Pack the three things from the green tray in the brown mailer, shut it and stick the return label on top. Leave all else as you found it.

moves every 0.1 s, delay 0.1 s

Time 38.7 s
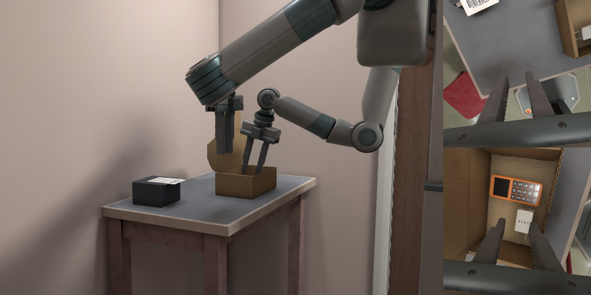C508 R525579679476596513585528454041e617545654 L502556628500600500562500578030e494500545

R533479553e533504530
R537490560e531502536
R538496564500500500500e526499540
R536499566499500498504e520497543
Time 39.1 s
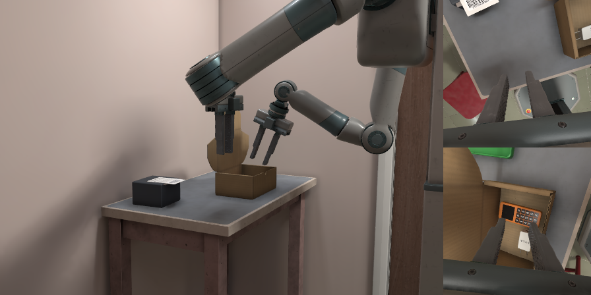C508 R534572695468593517582537456041e628547661 L502556628500600500562500578030e494500545

R530499568498500496500e510494547
R524499569497500494504e500491550
R516499571496500492500e487486554
R509500571495500490506e477482557
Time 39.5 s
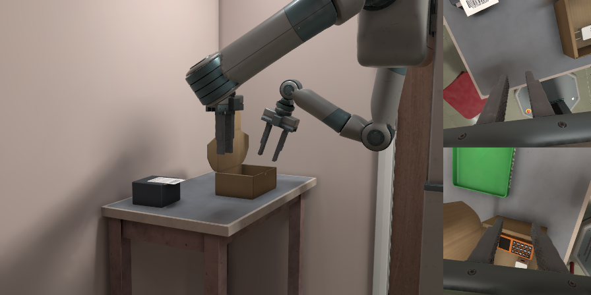C508 R543572715471595515583532455049e633546674 L502556629500600500562500578030e494500545

R501499572494500488500
R495499571493500487506
R490498570493500486500
R488499569493500486506
